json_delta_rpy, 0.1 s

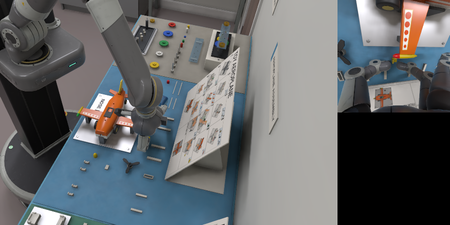R 564 96 23, -10 17 -98, -47 86 19, 12, tips 0 -19 158, 30 122 160, 0 17 160, -30 125 157. Base. Camera 1006 -385 887, -40 53 -75, 75 66 7

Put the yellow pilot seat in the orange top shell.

{"arm": {"position": {"x": 0.2, "y": 0.5, "z": -3.4}}}
